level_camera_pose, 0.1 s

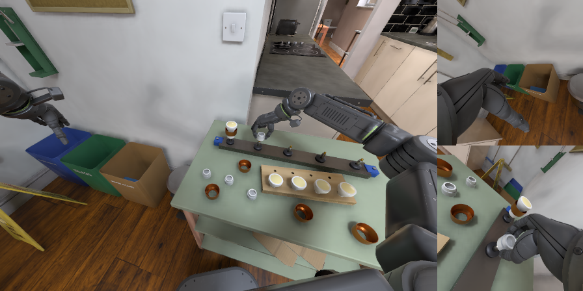R 176 398 461, 0 100 0, -93 0 36, 25, tips 13 19 104, 21 57 105, 4 56 105, -8 36 47, -18 35 43. L -447 268 329, 0 100 0, 61 0 -80, 81, tips 13 10 103, 18 -89 104, 3 -90 105, -11 -90 102, -24 -88 86. Base. Head -9 44. Camera 490, 0 70 71, 100 0 0
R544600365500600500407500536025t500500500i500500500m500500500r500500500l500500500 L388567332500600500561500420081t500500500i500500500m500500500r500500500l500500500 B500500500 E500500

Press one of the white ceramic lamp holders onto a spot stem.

R544600365500600500407500535009t503522493i498487496m500492497r500499501 E499500
